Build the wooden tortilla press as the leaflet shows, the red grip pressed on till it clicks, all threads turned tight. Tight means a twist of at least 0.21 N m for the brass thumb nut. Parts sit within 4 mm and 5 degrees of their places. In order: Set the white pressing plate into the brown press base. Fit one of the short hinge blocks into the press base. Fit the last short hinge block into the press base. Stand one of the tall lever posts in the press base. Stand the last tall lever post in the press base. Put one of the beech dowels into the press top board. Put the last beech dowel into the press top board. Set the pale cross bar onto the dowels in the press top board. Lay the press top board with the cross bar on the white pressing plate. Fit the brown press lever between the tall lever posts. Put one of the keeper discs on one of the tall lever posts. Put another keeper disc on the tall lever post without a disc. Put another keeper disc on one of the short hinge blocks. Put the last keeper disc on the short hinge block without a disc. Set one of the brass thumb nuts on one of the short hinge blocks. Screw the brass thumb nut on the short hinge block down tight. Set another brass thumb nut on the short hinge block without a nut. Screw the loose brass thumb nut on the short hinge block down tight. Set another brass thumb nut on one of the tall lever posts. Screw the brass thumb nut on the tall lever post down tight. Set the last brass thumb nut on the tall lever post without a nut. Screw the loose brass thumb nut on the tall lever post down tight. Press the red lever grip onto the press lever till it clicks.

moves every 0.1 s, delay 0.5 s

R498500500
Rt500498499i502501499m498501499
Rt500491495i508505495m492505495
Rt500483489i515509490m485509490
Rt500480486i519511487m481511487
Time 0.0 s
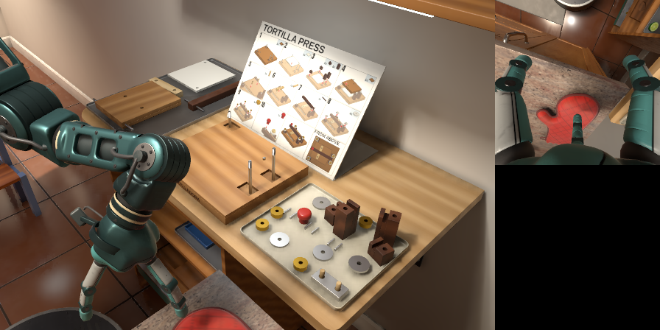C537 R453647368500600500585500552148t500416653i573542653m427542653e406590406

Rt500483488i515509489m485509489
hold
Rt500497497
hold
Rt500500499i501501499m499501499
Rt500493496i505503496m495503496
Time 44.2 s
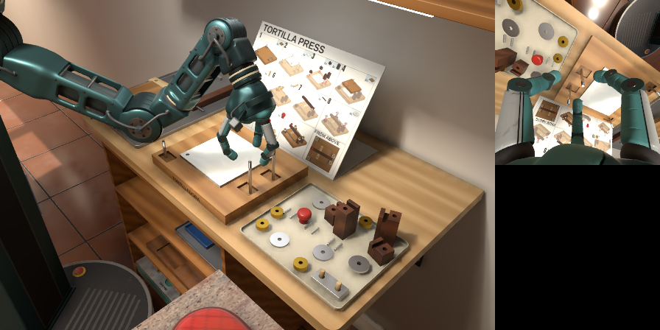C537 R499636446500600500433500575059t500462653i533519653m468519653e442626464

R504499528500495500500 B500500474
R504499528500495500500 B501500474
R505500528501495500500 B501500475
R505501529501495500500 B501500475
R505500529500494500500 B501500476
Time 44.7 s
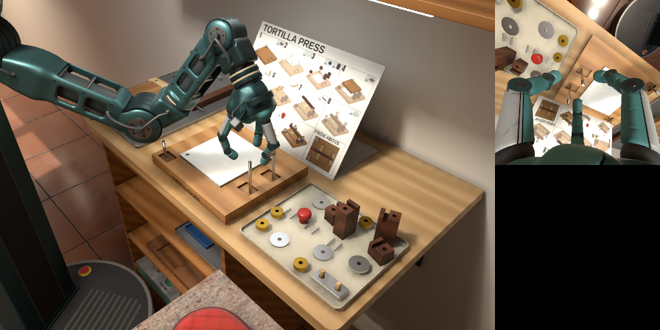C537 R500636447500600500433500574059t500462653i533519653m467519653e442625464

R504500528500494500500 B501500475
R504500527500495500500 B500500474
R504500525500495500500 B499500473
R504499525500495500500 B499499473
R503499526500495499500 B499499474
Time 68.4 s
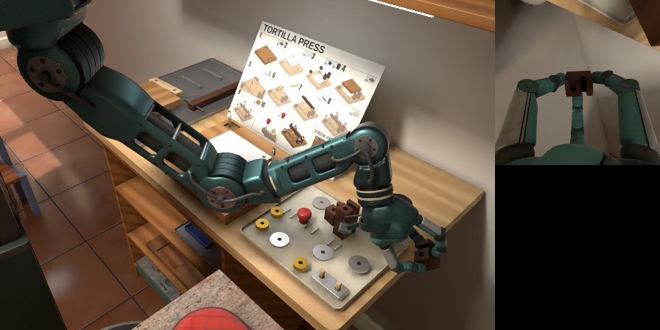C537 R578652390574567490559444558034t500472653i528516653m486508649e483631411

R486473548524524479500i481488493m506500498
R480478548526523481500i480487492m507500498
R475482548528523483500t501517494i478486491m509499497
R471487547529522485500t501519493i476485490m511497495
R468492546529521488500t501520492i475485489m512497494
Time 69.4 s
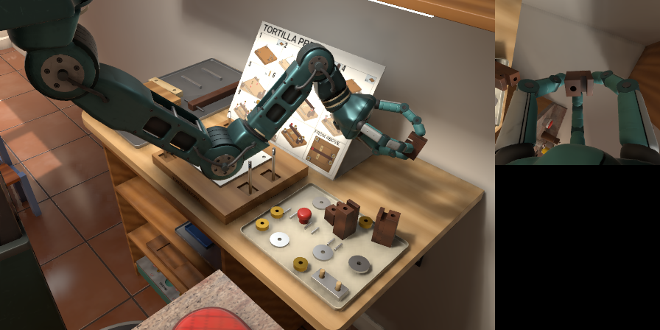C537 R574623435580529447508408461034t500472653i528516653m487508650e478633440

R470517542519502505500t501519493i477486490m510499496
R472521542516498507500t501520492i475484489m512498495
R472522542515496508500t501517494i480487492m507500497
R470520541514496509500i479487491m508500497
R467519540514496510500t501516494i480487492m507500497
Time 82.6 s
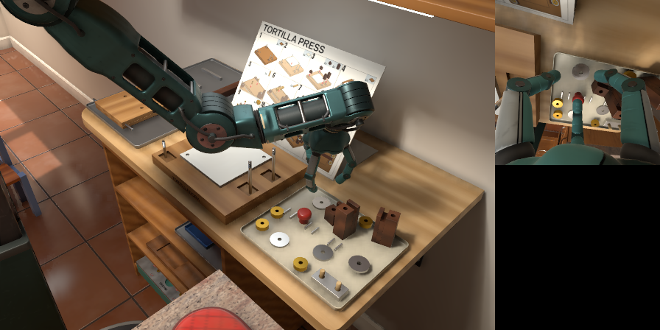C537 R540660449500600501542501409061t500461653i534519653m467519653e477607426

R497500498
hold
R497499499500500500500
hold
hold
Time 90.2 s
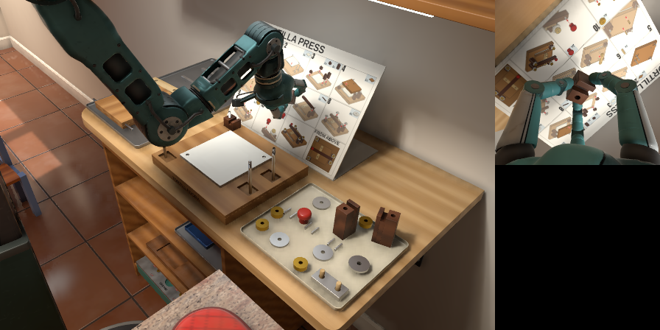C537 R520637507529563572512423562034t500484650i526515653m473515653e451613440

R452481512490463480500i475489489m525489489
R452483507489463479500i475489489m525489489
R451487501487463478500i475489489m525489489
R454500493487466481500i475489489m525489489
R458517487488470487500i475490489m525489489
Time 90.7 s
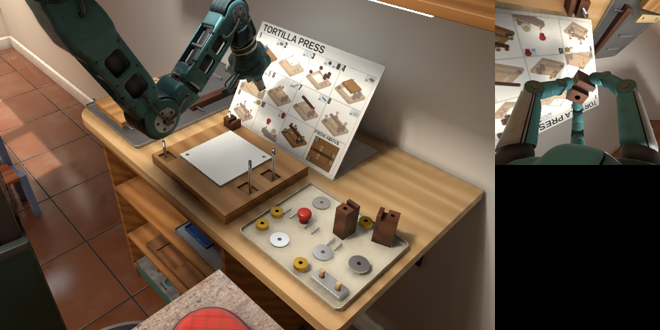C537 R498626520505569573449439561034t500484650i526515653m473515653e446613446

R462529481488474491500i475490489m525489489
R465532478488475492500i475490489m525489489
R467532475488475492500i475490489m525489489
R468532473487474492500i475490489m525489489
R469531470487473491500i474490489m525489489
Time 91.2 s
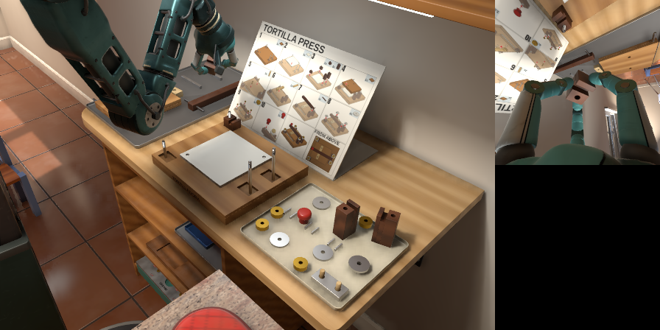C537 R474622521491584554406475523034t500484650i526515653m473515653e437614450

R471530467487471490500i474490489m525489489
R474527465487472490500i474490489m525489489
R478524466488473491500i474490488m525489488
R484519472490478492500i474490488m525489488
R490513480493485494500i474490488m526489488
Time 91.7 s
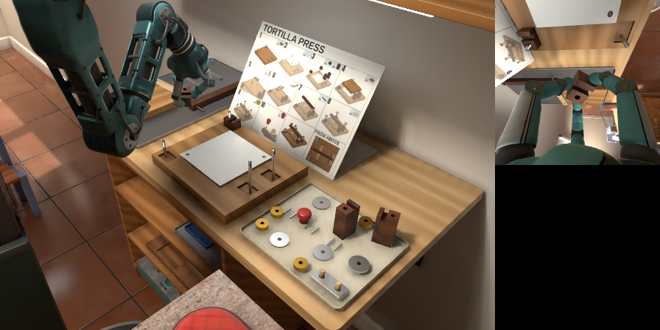C537 R457638509485595527402490481034t500484650i526515653m473515653e427619438

R494507488496491497500i474490489m526489489
R496504493498495499500i474490489m526490489
R497502496i474490488m526490489
Ri474490488m526490489
R497501498500500500500t500505498i474490488m526490489
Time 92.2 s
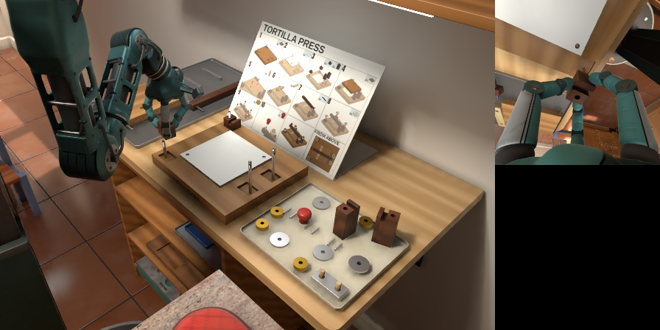C537 R447650492496600501420497441034t500484650i526515653m474515653e420622421

Ri474490488m526490488
R498501499i474490488m526490488
Ri474490488m526490489
Ri474490488m526490489
R498502499500500499500i474490488m526490488
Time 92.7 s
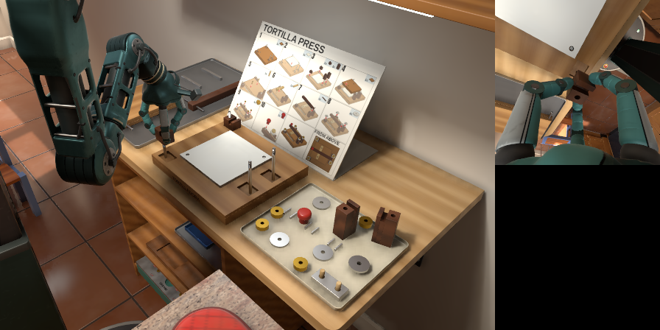C537 R446652490497600498423497436034t500484650i526515653m474515653e419622418

R498504498500499498500i474490488m526490488
R498507498i474490488m526490488
R498508499i474490488m526490488
R498506499i474490488m526490488
R498504499t500504498i474490488m526490488
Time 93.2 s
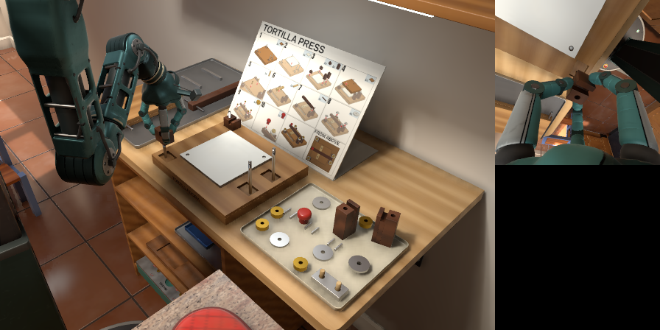C537 R446652490498600498424497436034t500484650i526515653m474515653e419622418

Ri474490488m526490488
Ri474490488m526490488
Ri474490488m526490488
R498508499i474490488m526490488
R499518499i474490488m526490488
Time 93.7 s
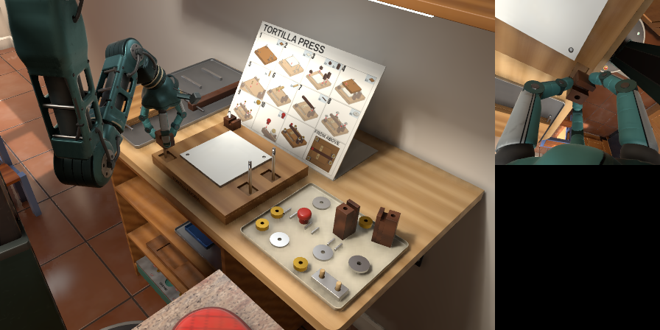C537 R446654490499600498424498435034t500484650i526515653m474515653e419622416

R500524498i474490488m526490488
R500522498i474490488m526490488
R500515499500500499500i474490488m526490488
R499508499500500497500i474490488m526490488
R498503499500500498500i474490488m526490488
R497502499500500501500i474490488m526490488
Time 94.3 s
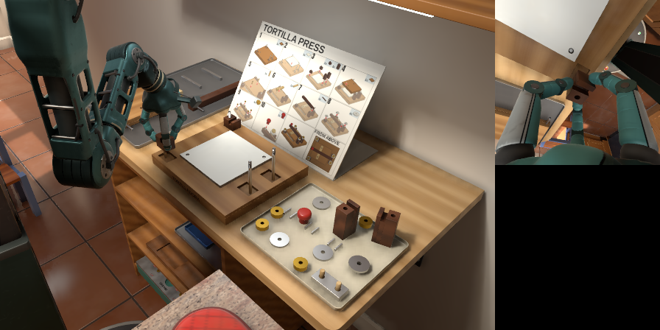C537 R446658490499600498424498435035t500484650i526515653m474515653e419621415

R497502499500500503500i474490488m526490489
R496502499501500504500i474490488m526490489
Ri474490488m526490489
R498501499i474490488m526490489
R499501499500500498500i474490488m526490489
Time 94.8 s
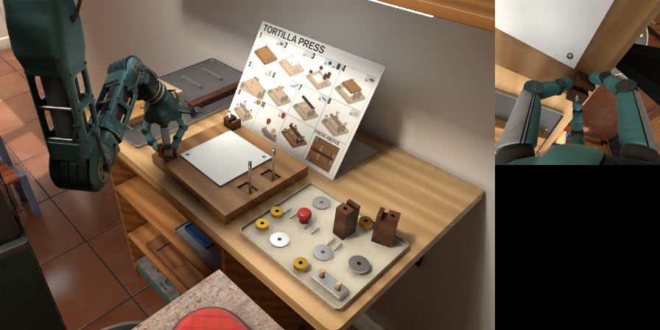C537 R446664490501600498424499435034t500484650i526515653m474515653e419621413

R500501499499500495500i474490488m526490489
Ri474490488m526490489
R498503499500500500500i474490488m526490489
R498504498i474490488m526490488
R499504498t500503499i473490488m526490488
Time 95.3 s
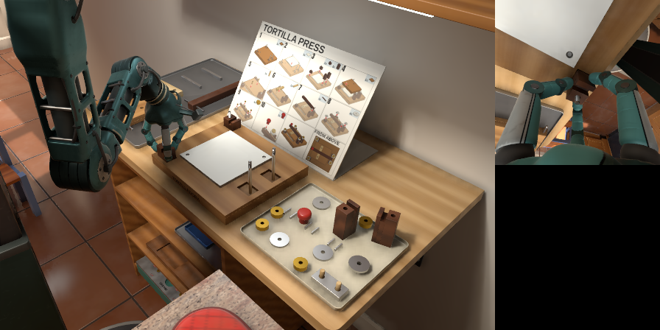C537 R446665490497600499424497435035t500484650i526515653m474515653e419621413

R499503498i473490488m526490488
Ri473490488m526490489
Ri473490487m526490488
Ri473490487m526490488
Ri474490487m526490488
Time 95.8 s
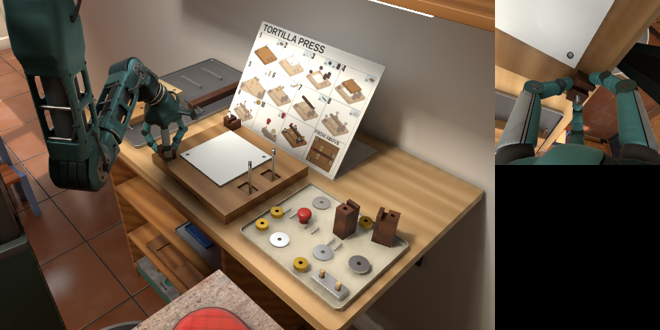C537 R446666490500600498424499435035t500484650i526515653m474515653e419621413

Ri474491488m526490488
Ri474491488m526490488
R498501499i474491488m526490488
Ri474491488m526490488
Ri474491488m526490488
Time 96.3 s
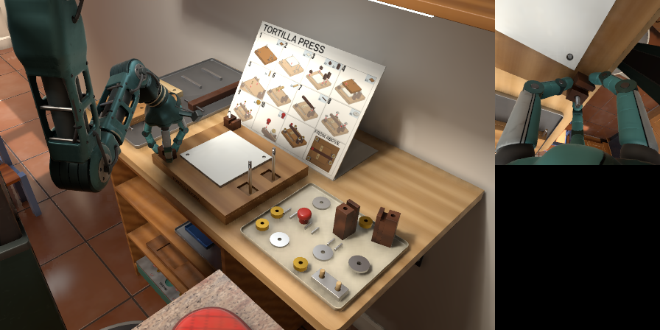C537 R446666490500600498424498435035t500483650i526515653m473515653e419621413

R498501498i473491488m526490488
Ri473491488m526490488
Rt500502499i482493493m518493493
R498501499t500501500i496498499m504498499
Rt500499500i501500500m499500500
Rt500498500i501501500m499501500
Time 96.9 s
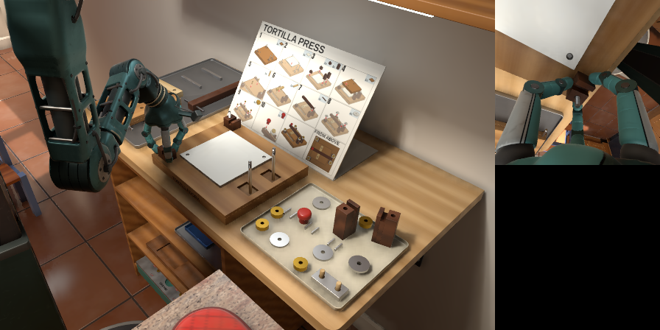C537 R446666490500600498424498435035t500483650i526515653m474515653e419621413

Rt500497500i501501500m499501500
Rt500497500i501501500m498501500
Rt500490501i505503500m495503500
Rt500483501i510506499m491505499
Rt500484501i507504499m494504499
Rt500490501i503501499m498501499
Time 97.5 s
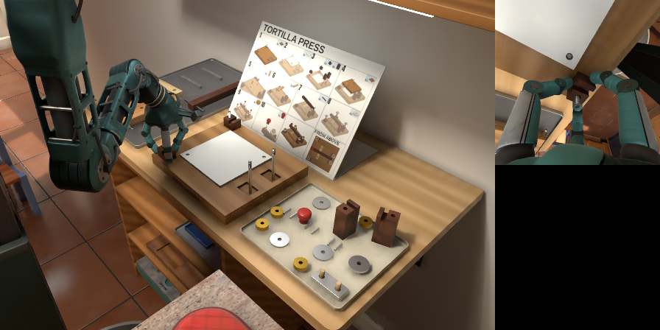C537 R446666490500600498424499435038t500482651i528516653m472516653e419621412

Ri498499500m502499500
hold
Rt500499500
hold
hold
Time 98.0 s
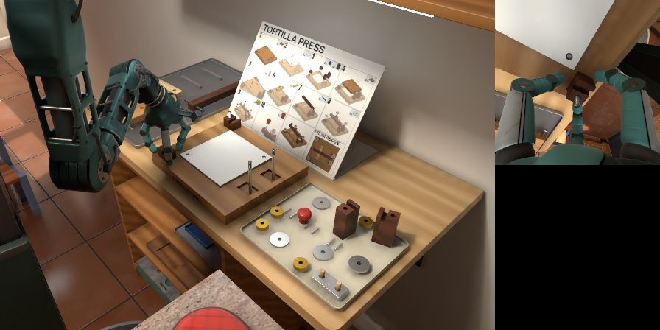C537 R446666490500600498424498435061t500466652i536521653m464521653e419621412

hold
hold
hold
hold
R498500499
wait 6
R498498499
R498492499
R498485499
R498480499
R498479499
R498483499
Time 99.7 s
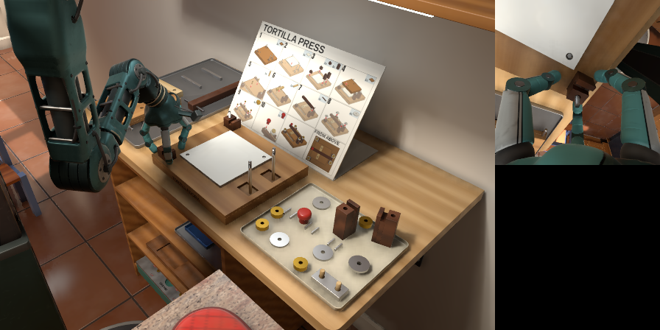C537 R446666490500600498424498435061t500461652i534520653m466520652e419621412

R497488499
hold
R498499499
hold
hold
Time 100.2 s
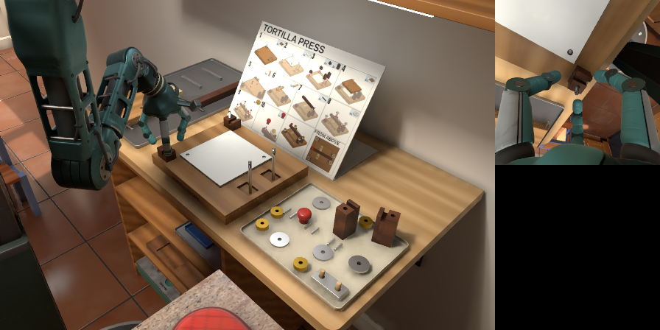C537 R446658489500600498424499435061t500461652i534520653m466520652e419621414

R499488499t500504500i496498500m503498500
R502475497500502500500t500505500i495497500m504497500
R514469490500509500500
R528474481500517500500t500504500i496498500m504497500
R539484475500524500500i496498499m504498499
R545494471499527499500t500508498i490494497m510494497
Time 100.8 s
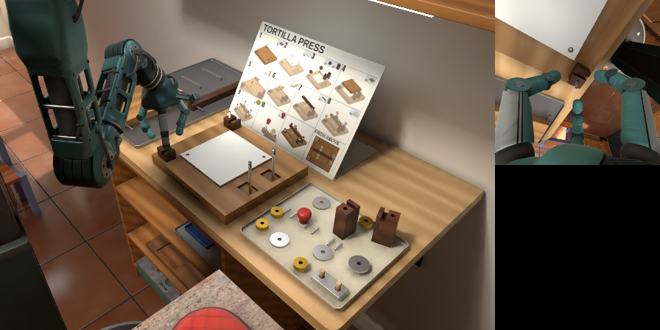C537 R446655489500600498424498435061t500461652i534520653m466520652e419621416

R547500469499528499500t500501500i498499500m502499500
R548501469500528499500i502501501m499501501
R548501470500529499500
R548501470499528499500
R547501470499528499500
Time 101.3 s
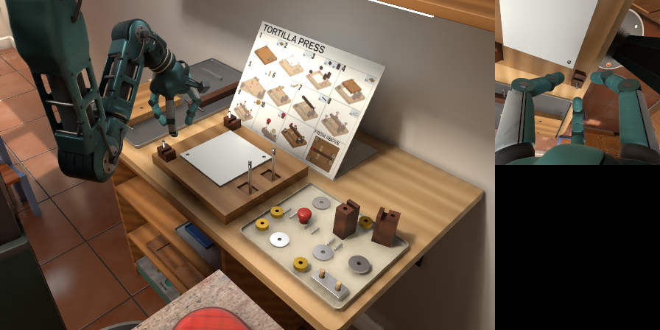C537 R458642482499600499410498457047t500468652i527516652m472516652e420622421

R548501470499529498500
R548501470500529498500
R548501469500528499500
R548500469499528499500
R548500469499528499500
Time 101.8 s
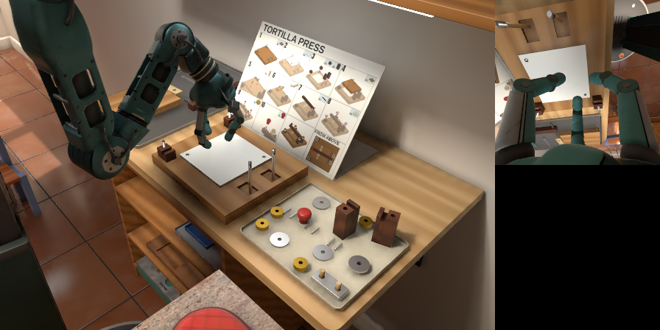C537 R481642469498600499400498500045t500469652i527515653m473515652e424621425

R548500470499528499500
R548501470500529499500
R548500470500529498500
R546500470499528498500
R543500472499526499500
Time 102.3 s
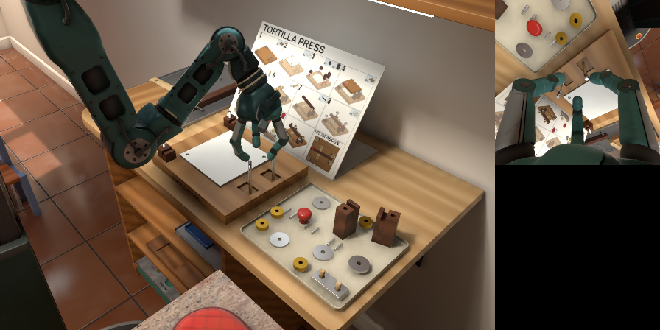C537 R505642454499600500413499549046t500469652i527516653m473516652e439619431

R540500474500524499500
R535502476500521499500
R530506479500518499500
R521515485499514499500
R513521490499509499500
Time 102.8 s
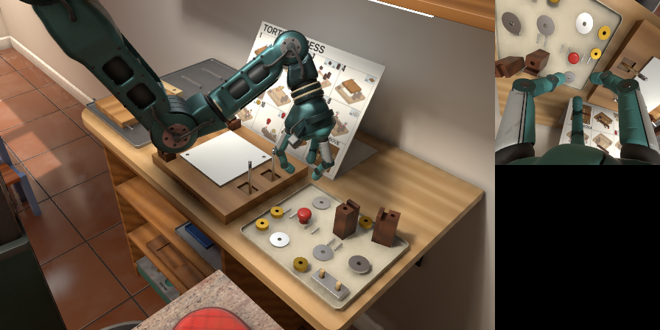C537 R530642439499600500448500585046t500469652i527516653m473516652e460610432

R504521494500505499500
R499517497
R497511498
R497506499
hold
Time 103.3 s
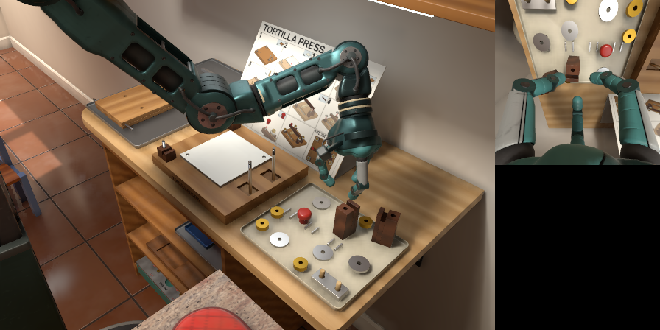C537 R548645428500600500481500598046t500469652i527516653m473516652e477599430

hold
hold
hold
hold
hold
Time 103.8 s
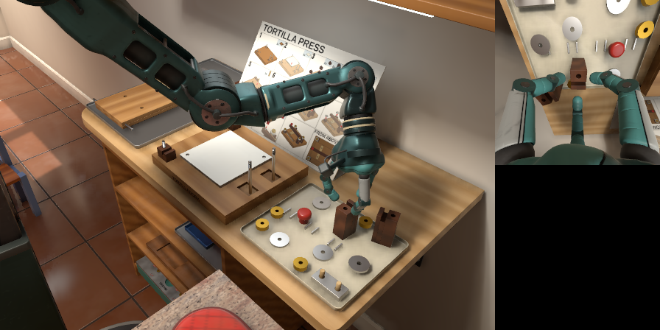C537 R550653427500600500485500599046t500469652i527516653m473516652e478598430

R498499498
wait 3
R497508500
R497516501500501501500
R497522500
R497521499
R497520498501500499500
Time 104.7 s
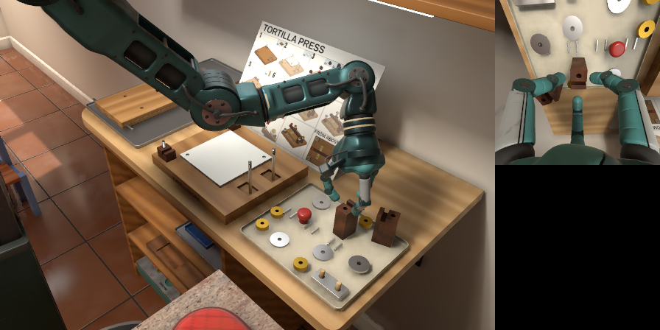C537 R550653427500600500485500599046t500469652i527516653m473516652e479597430

R497517498
R496513498500500499500
R495508498
R495502498
R495498498
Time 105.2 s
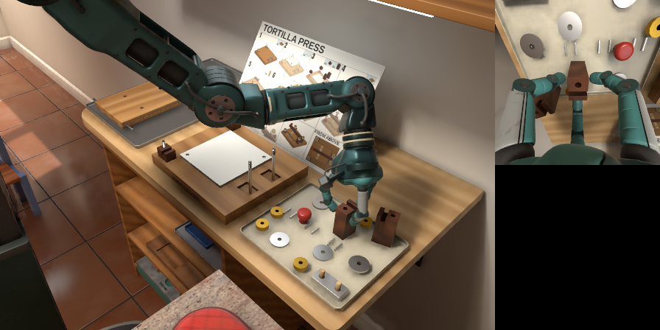C537 R551662427499600500486500599046t500469652i527516653m473516652e480596430

hold
hold
hold
hold
Rt500504500i495497500m504498500
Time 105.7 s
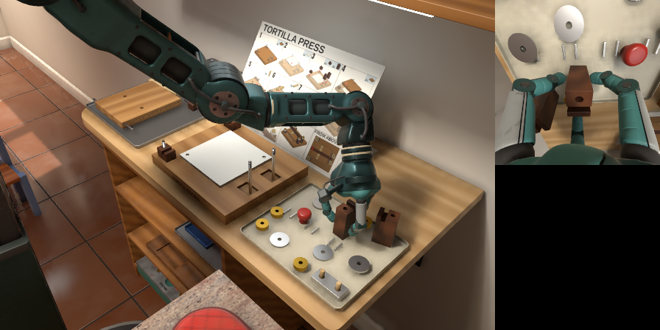C537 R551669427499600500486500599046t500469652i527516653m473516652e482594431

hold
Rt500504500i495497500m504498500
Rt500500501i499499499m501500500
Rt500504499i494496498m506497498
Rt500510496i487492494m513492494
Rt500516493i481489490m519489490
Ri482490491m516491492
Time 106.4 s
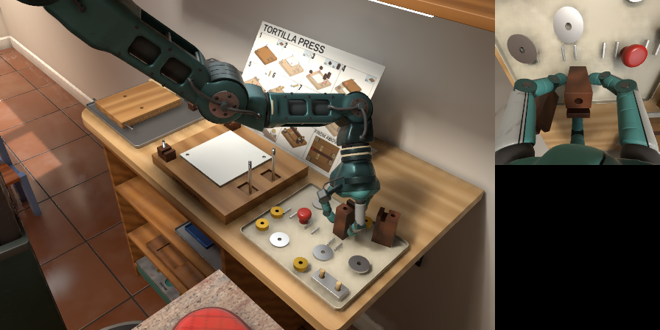C537 R551669427499600500486500599040t500472652i524514653m475514652e482594431

Rt500513495m511493495
Rm509495496
hold
Ri484490492
Rt500512495i485490492m508495496
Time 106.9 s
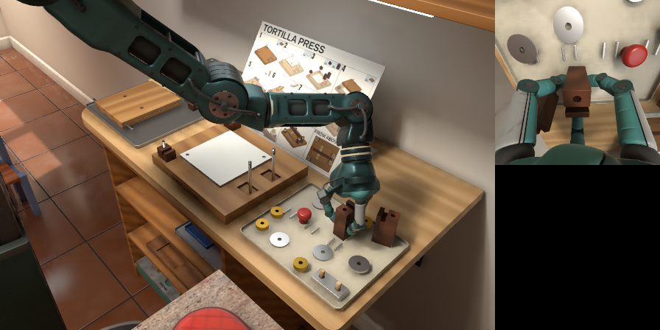C537 R551669427499600500486500599029t500475651i520512651m482510650e482594431

R497490499i486490493m507496497
R497483499t500511496i486490493
R497476498i486490493
R497470498i486489493
R498461498i487489493m507496497
R499451499i488490494m506496498
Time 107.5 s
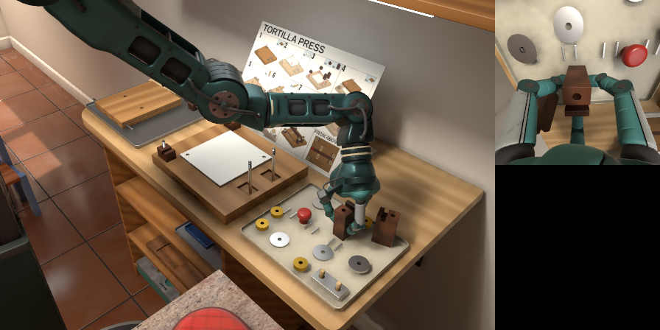C537 R551669427499600500486500599028t500475651i520511651m483510650e482594431

R496449500500497500500t500510496i488490494m505497498
R488457502500493500500i489490494
R478470505499489501500t500509497i489490494m505497498
R470482508499485501500i490490494m504497498
R465492510499481501500i490490494
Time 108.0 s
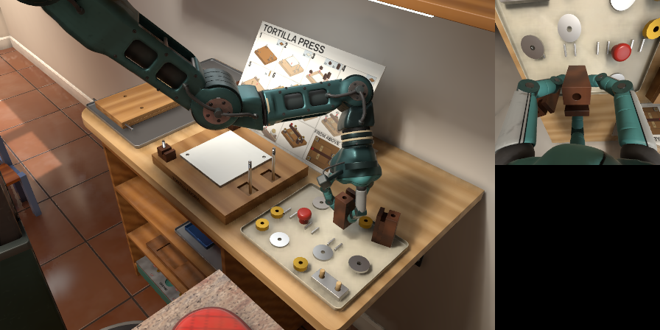C537 R550658427500600500486500599028t500475652i520511651m483510650e479597430

R461498510499478500500t500508497i491490495m503498499
R458500511498476500500i491490495m502498499
R454501512498474501500i492490495m502499499
R451501516498471501500t501507497i492491495m501499499
R449501519499467501500i492491495
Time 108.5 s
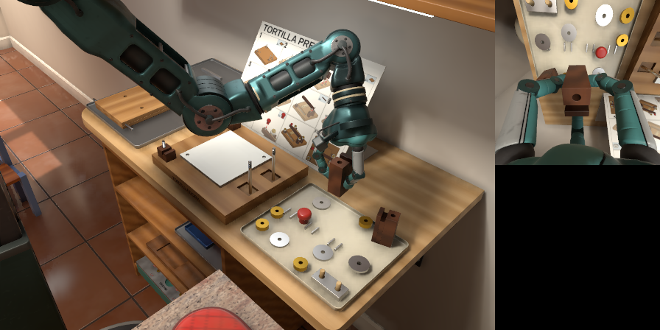C537 R543638430500600499471501596029t500475652i520512652m483510650e473602431

R451501524498461501500t501508497i492490496
R455502529498456501500t501510496i490489494m503498499
R462502531498455501500t501511495i489488493m505497498
R469501529498458501500i488488493
R477501523498467501500t501511496i488488493
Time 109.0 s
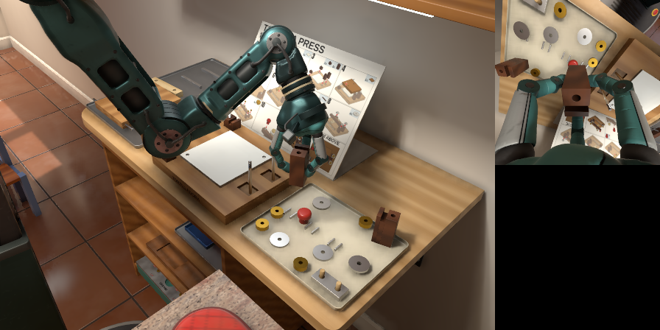C537 R521638437501600496433504574029t500475652i520512651m482510651e452615431

R484501516499477501500i488487492
R490501510500486501500t501512495i487487492m505497498
R494501505501492500500i488487492
R496501502501496500500t501511496i489487493m504497498
Rt501510496i489487493
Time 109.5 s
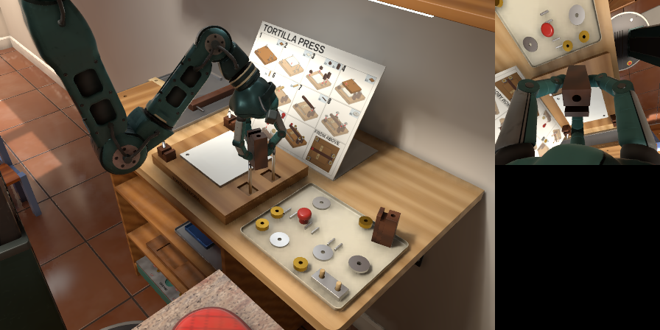C537 R500638451504600493400505508029t500475651i520511651m482510650e432620427

Rt501510496i489487493m504497499
Rt501511496i489487494m503498499
Rt501511496i489487494
Rt501510496i490487494
Rt501510496i490488494m502498499
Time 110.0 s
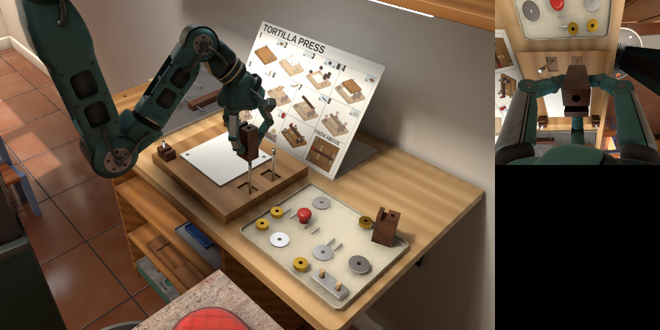C537 R496638457506600493402504482028t500475652i520511651m483510650e428621425

R499501498t501509496i491489494m501499499
R499502498501500501500t501508497i491489495
R500503498502500501500t501508497i491489495
R500503498503500501500t501511496i489488493m502498499
R500504498503499501500t501511496i489487493m503498499
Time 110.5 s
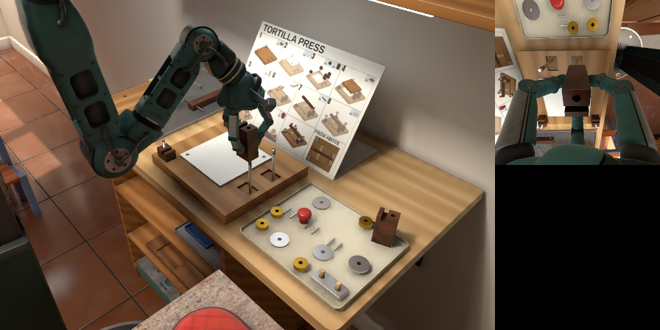C537 R495638457505600493402504482029t500475652i520511651m482510651e428621425

R499505498502499501500t501511496i489487493m503498499
R499506498502500501500t501510496i490488493m502498499
R499508498i490488494
R499507498500500500500t501509496i491488494m501498499
Rt501509496i491488494m502498499
R499501499t501510496i490488494m502498499
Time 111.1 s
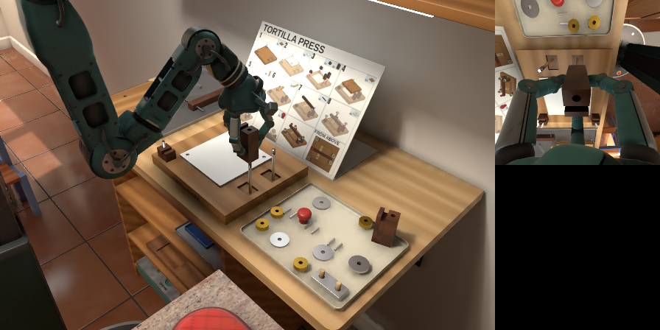C537 R496639457504600497402503482029t500475652i520511651m482510651e428621425

Rt501512495i488487492m503497499
Rt501513495i487486492m504496499
R499505499t501513495i487486492m504497499
R498514499t501511496i489487493m503497499
R498524498t501510496i489487493m502497499
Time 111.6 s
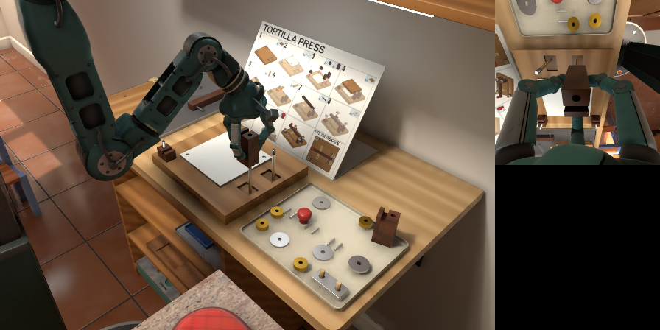C537 R496642457503600498402502482029t500475652i520511651m482510651e426621424

R498530498t501510496i490488494m502498499
R498531498t501509496i491488494m501498499
R497530499i491489494m501498499
R498525499t501509497i491489495m501498499
R498520499t501511496i489488494m502497499
